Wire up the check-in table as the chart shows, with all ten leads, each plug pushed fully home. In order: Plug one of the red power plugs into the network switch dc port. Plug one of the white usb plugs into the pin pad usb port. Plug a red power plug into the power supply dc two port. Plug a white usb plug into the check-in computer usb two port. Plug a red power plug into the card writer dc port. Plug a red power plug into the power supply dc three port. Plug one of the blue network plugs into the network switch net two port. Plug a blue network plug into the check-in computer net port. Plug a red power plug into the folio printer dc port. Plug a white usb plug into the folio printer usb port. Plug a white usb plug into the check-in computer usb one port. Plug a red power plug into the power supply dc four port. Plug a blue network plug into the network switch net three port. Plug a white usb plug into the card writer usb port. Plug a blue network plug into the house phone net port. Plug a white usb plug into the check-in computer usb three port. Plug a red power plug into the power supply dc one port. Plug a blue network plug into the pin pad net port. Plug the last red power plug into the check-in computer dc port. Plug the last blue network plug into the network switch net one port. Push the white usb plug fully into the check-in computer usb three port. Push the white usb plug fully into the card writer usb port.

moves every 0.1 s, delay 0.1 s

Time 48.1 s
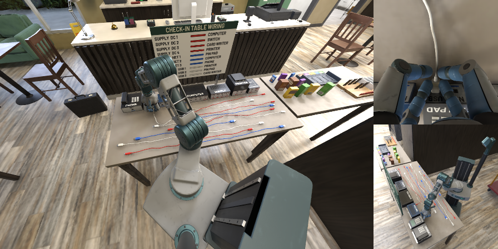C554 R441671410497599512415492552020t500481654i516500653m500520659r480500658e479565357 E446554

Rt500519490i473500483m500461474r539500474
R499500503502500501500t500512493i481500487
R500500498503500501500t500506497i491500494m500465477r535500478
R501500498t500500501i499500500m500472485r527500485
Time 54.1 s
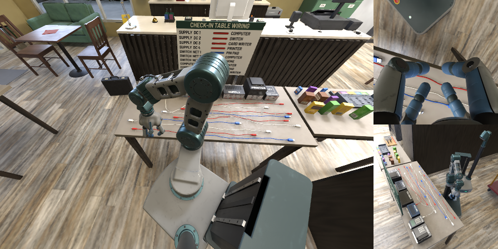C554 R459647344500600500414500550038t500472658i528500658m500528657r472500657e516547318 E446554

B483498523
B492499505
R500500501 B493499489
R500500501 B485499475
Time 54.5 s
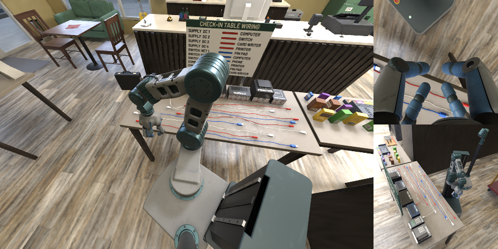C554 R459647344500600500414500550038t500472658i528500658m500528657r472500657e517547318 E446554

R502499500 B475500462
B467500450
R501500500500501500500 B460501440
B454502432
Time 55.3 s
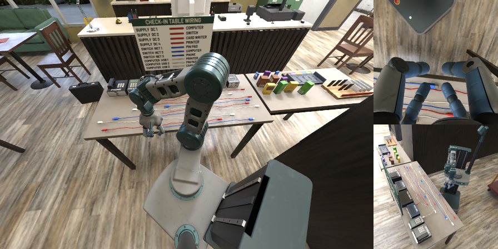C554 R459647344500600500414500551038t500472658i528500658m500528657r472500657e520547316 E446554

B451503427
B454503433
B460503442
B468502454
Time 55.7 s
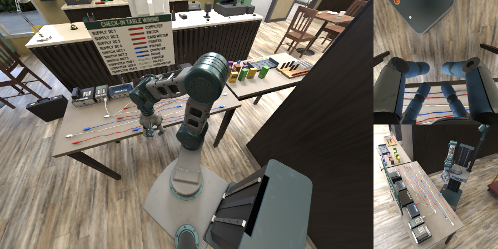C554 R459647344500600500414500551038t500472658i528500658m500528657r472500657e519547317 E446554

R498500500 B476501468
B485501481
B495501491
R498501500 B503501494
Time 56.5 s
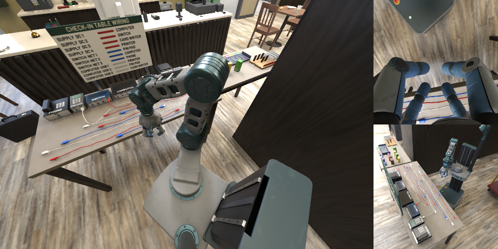C554 R459647344500600500414500551038t500472658i528500658m500528657r472500657e516547318 E446554

B533499446
B538498437
R500500501 B542498432
B544498427
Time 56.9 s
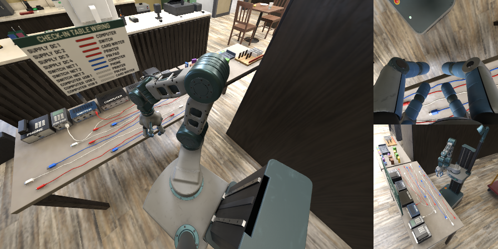C554 R459647344500600500414500551038t500472658i528500658m500528657r472500657e516547318 E446554

B546497422
B548497419
B549496419
B549496420
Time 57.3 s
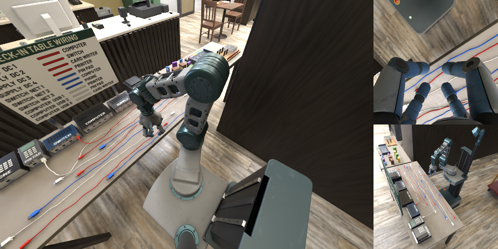C554 R459647344500600500414500551038t500472658i528500658m500528657r472500657e517547318 E446554

B548496422
B546497427
B543497431
B539497436
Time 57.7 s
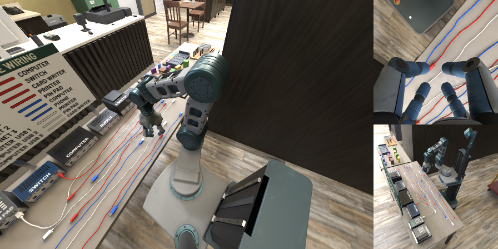C554 R459647344500600500414500551038t500472658i528500658m500528657r472500657e516547319 E446554

B535498443
B531498453
B525498461
B519499470
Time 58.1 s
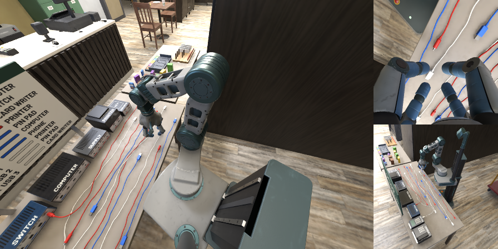C554 R459647344500600500414500551038t500472658i528500658m500528657r472500657e517547318 E446554

B513499482
B507499491
R499500499
hold
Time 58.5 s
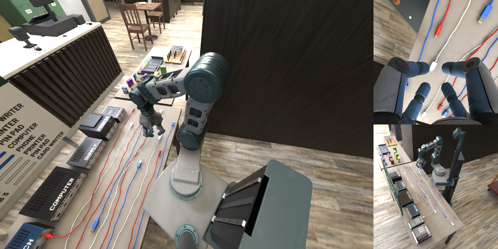C554 R459647344500600500414500551038t500472658i528500658m500528657r472500657e516547318 E446554

hold
hold
hold
B500500500 E502500
E518500
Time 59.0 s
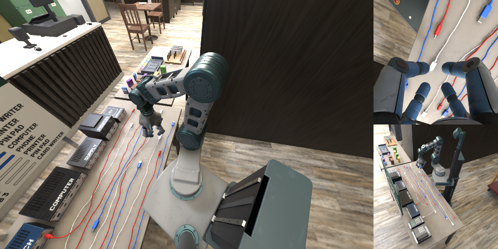C554 R459647344500600500414500551038t500472658i528500658m500528657r472500657e516547318 E446554

E545500
E578500
E608500
E632500
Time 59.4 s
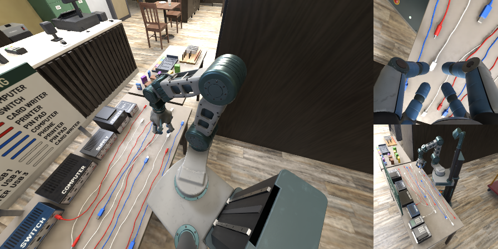C554 R492647352500600500432500573038t500472658i528500658m500528657r472500657e540547311 E462554

E645500
E647500
E637500
E616500
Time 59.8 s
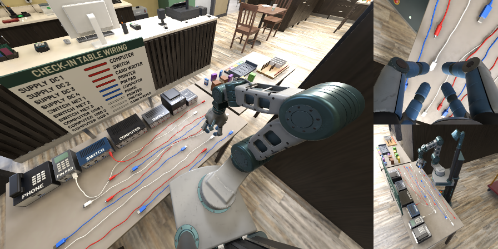C554 R559647339500600500481500598038t500472658i528500658m500528657r472500657e578547279 E494554

E586500
E551500
hold
hold
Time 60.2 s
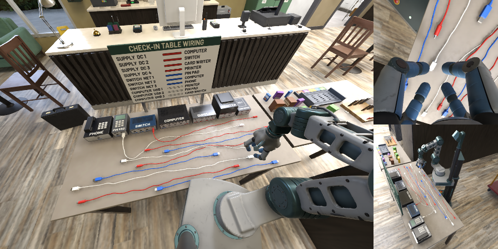C554 R594647312500600500517500599038t500472658i528500658m500528657r472500657e591547249 E515554

hold
hold
hold
hold
R506502510500502500500
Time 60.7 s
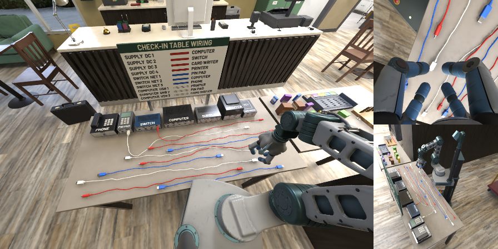C554 R595647311500600500519500598038t500472658i528500658m500528657r472500657e591547248 E516554

R513505522500504500500
R519509533500506500500
R524511540500508500500
R527512546500509500500
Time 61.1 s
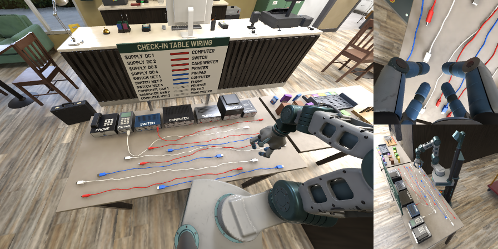C554 R604651326499600499529501596038t500472658i528500658m500528657r472500657e592547264 E516554

R530513550501509499500
R530513552501509499500
R530513552501510499500e516518549
R531513552501510499500
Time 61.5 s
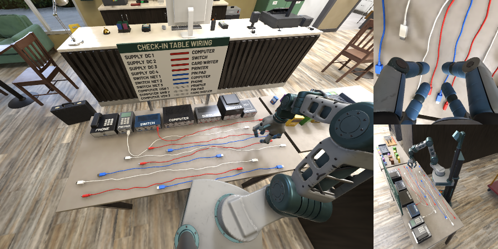C554 R616656344499600499540501592038t500472658i528500658m500528657r472500657e598553286 E516554

R531513550501510499500
R529512549501509499500
R527511546501509499500
R524510540502508499500
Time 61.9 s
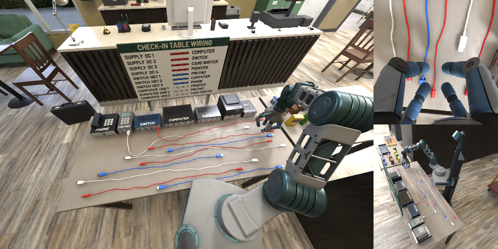C554 R629662367499600499553501585038t500472658i528500658m500528657r472500657e604564306 E516554

R520508533502506499500
R514506525501505499500
R510504519
R506502511501502499500
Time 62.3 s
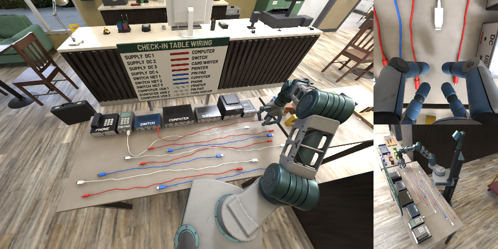C554 R635665377500600499558501581038t500472658i528500658m500528657r472500657e607572316 E516554

hold
hold
hold
Ri507500499
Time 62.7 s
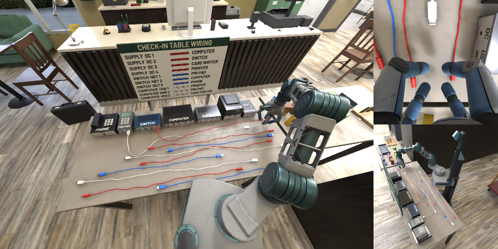C554 R636664377500600500559500581038t500472658i528500658m500528657r472500657e607572316 E516554

Ri511500502
Ri514500503
Ri514500503
Ri514500502
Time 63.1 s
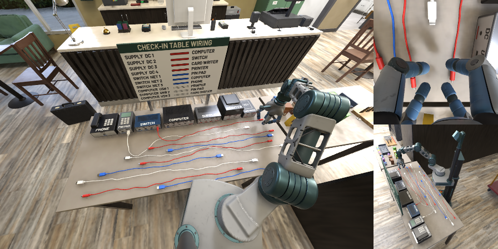C554 R635664377500600500559500581038t500472658i542500660m500528657r472500657e607572316 E516554

Ri515500501
Ri515500501
Ri515500500
Ri515500499
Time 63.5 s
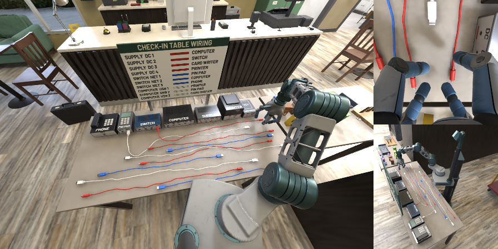C554 R635664377500600500559500581038t500472658i561500661m500528657r472500657e607572316 E516554

Ri515500499
Ri512500499
Ri509500499
R502500500i507500499
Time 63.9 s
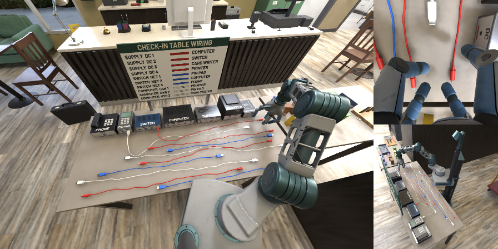C554 R636664377500600500559500581038t500472658i575500660m500528657r472500657e607572316 E516554

R510501501500500497500i506500500
R521502502501500494500
R529503504502500492500i504500500
R533503503502500491500i505500499
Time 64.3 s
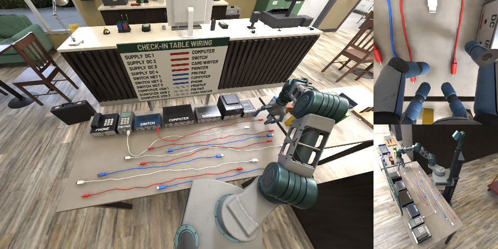C554 R645665378509600502559494581038t500472658i581500660m500528657r472500657e608574317 E516554

R531504503501500492500i505500499
R527506503501500493500i505500499
R518511503501500495500i504500500
R510514502i504500500
